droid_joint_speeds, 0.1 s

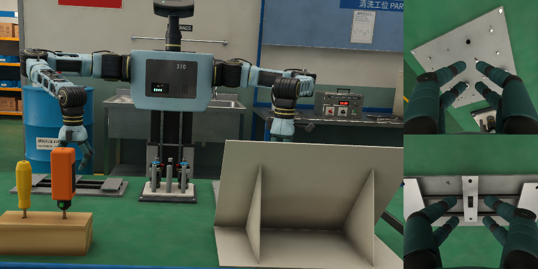R joints 100 73 -118 121 83 -73 -41, 389 -291 63, -1 0 -100, 0 100 0, 39, tips 18 -28 131, 19 27 131, -19 27 131, -19 -27 131. L joints 77 71 -79 102 -94 90 7, 460 357 125, 0 -1 -100, 92 -40 0, 13, tips 18 15 132, 19 -15 131, -19 -15 131, -19 15 131. Torso joints 741. Base. Camera 1563 62 415, -98 4 -19, 4 100 5

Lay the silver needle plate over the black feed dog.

[-0.03, -0.01, 0.01, -0.02, -0.02, 0.02, -0.01, 0.65, 0.000, 0.000, 0.000, 0.000, 0.000, 0.000, 0.000, 0.000, 0.000, 0.000, 0.000, 0.000, -0.01, 0.02, 0.01, -0.01, 0.00, 0.00, -0.03, 0.89, 0.000, 0.000, 0.000, 0.000, 0.000, 0.000, 0.000, 0.000, 0.000, 0.000, 0.000, 0.000, 0.000, 0.000, 0.000, 0.00]
